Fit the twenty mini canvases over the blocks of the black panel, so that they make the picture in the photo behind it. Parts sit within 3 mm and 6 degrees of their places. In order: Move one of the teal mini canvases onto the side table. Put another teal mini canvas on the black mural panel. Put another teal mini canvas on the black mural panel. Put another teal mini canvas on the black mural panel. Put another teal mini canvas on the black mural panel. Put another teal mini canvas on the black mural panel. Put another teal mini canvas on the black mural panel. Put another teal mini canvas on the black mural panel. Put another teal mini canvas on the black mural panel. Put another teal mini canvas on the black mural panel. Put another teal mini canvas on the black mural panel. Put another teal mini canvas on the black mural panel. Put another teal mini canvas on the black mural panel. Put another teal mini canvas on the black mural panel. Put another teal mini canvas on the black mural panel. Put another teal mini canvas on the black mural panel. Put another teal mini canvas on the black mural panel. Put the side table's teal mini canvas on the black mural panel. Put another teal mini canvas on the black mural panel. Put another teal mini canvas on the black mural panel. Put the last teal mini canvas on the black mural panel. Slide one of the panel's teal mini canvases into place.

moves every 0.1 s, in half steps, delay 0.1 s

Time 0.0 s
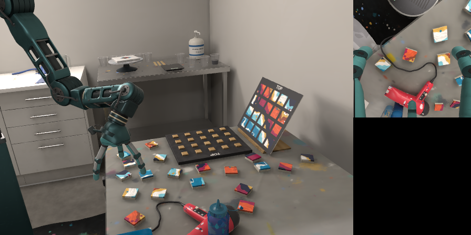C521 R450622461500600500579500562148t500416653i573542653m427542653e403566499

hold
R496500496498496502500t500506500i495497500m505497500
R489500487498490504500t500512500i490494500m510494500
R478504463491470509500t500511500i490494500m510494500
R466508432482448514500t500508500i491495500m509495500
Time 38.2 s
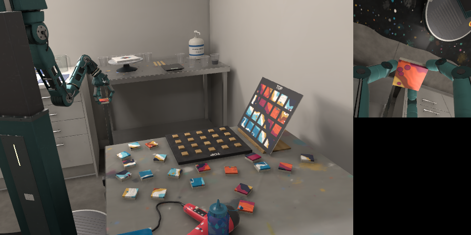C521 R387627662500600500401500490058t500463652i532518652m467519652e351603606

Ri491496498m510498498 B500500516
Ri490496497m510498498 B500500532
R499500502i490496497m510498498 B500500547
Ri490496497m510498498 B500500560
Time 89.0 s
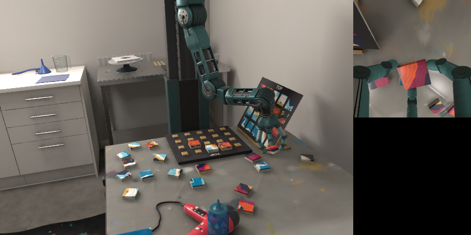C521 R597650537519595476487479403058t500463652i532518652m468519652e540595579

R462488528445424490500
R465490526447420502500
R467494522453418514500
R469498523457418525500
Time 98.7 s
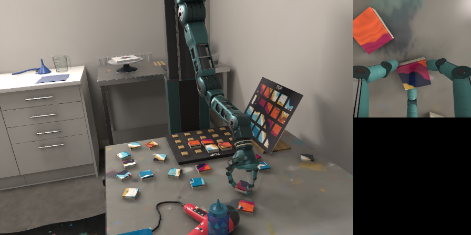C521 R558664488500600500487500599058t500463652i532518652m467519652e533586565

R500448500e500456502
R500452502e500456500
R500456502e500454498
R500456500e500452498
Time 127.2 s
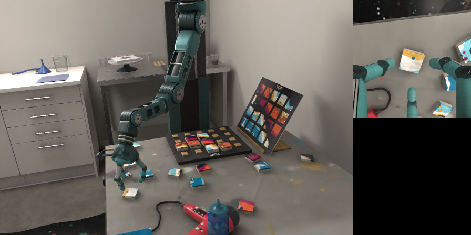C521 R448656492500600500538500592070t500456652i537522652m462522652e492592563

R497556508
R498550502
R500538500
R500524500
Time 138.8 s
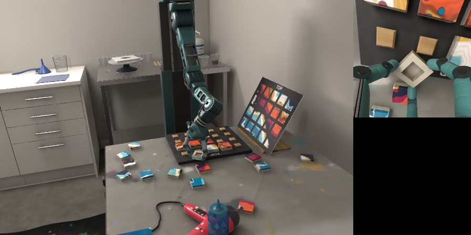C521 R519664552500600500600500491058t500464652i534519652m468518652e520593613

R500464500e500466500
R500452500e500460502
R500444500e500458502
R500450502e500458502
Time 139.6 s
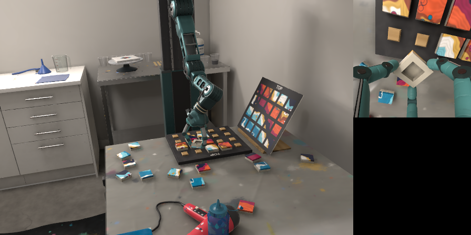C521 R519648552500600500600500491058t500464652i534519652m468518652e520578614

R500458500e500456500
R500456500e500456500
R500456500e500456500
R500462500e500456500
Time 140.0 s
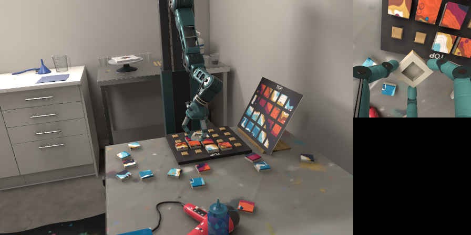C521 R519638552500600500600500491058t500464652i534519652m468518652e520569613

R500474500e500458498
R500488500e500474498
R500496500i491495497m508497498
Rm508497498
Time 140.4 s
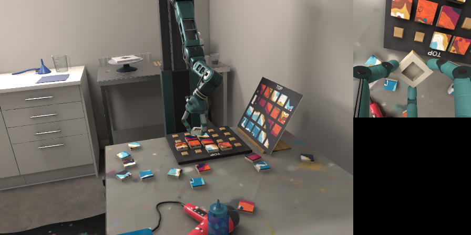C521 R519633552500600500600500491058t500464652i534519652m468518652e520561613

Rm509497498
Ri491496498m509497498
Ri491496498m509497498
R501502504500506500500i491496498m509497498
R504504511498516500500i491496498m509497498
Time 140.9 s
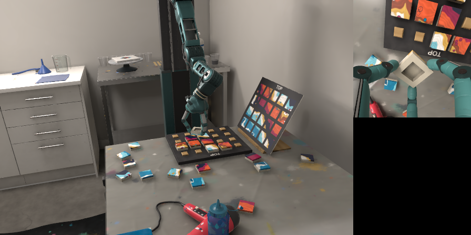C521 R519633552500600500600500491058t500464652i533519652m468518652e520562613

R511510526494536497500i491496498m509497498
R521516542489556494500i491496498m509497498
R525518555477568484500i491496498m509497498
R525516562464572475500i491496498m509497498
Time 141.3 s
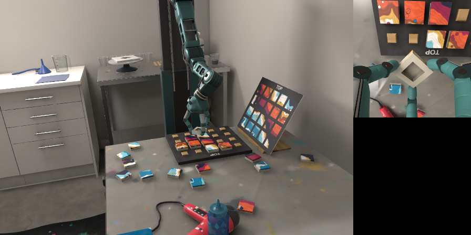C521 R521635557502600495595497468058t500464652i533519652m468518652e520564616

R523514563463576471500i491496498m509497498
R524516559471580468500i491496498m509497498
R523520551485584469500i491496498m509497498
R522524545499586471500i491496498m509497498
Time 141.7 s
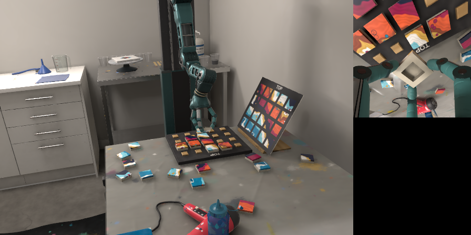C521 R527638568511594468562469428058t500464652i533519652m468518652e514573637

R523526541512588476500i491496498m509497498
R523530543522586480500i491496498m509497498
R524536545533584486500i491496498m509497498
R524540547542580491500i491496498m509497498
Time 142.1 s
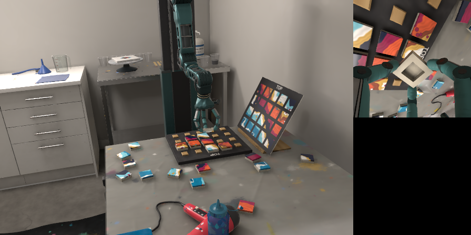C521 R532644578506594468504468405058t500464652i533519652m468518652e513574643

R526542549544580494500i491496498m509497498
R527542554538582495500i491496498m509497498
R527538554525580496500i491496498m509497498
R523530551513574496500i491496498m509497498
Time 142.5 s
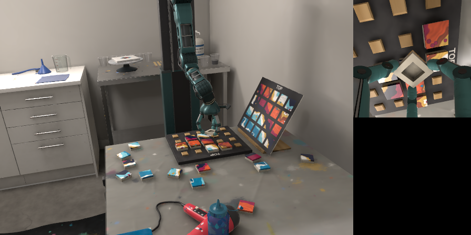C521 R537652589500600494448495415058t500464652i533519652m468518652e513573638

R518520538504554499500i491496498m509497498
R510510524500532498500i491496498m509497498
R504504509498514500500i491496498m509497498
Ri491496498m509497498
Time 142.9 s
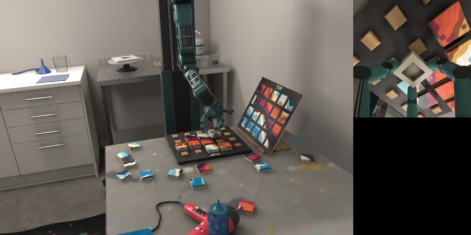C521 R541657597500600500419500442058t500464652i533519652m468518652e512575645

Ri491496498m509497498
Ri490496498m509498498
Ri490496498m509498498
Ri490496498m509498498 B506500500
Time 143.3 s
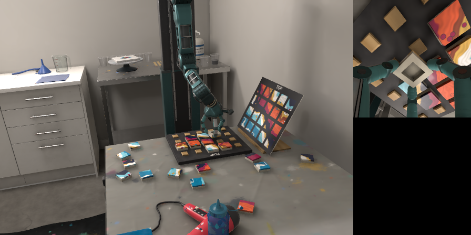C521 R541657597500600500418500443058t500464652i533519652m468518652e512575647

Ri490496498m509498498 B518500500
Ri490496498m509498498 B534500500
Ri490496498m509498498 B546500501
Ri490496498m509498498 B556500501
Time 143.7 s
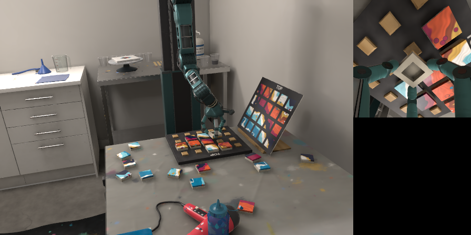C521 R542657592500600499418499443058t500464652i533519652m468518652e513575640

Ri490496498m509498498 B562500501
Ri490496498m509498498 B565500501
Ri490496498m509498498 B563500501
Ri490496498m509498498 B558500501
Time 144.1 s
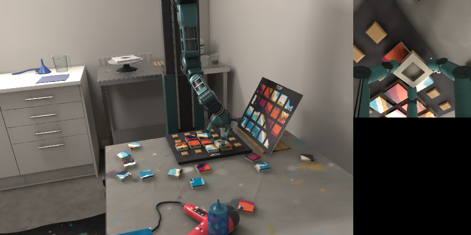C521 R547657566500600500418500443058t500464652i533519652m468518652e517575616

Ri490496498m509498498 B549500501
Ri490496498m509498498 B537500501
Ri490496498m510498498 B524500501
Rt500505499i490496498m510498498
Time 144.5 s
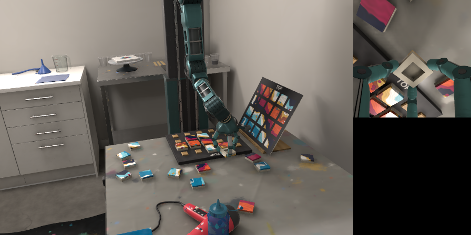C521 R551658545500600500418500443058t500464652i533519652m468518652e521575595

Ri490496498m510498498
Ri490496497m510498498
Ri490496497m510498498
Ri490496498m510498498
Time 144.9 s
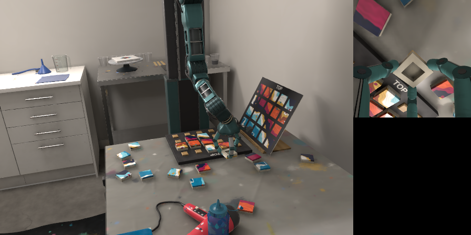C521 R551657544500600500418500443058t500464652i533519652m468518652e522575593

Ri491497498m510498498
Ri491497498m510498498
Ri490496498m510498498
Ri490496498m510498498
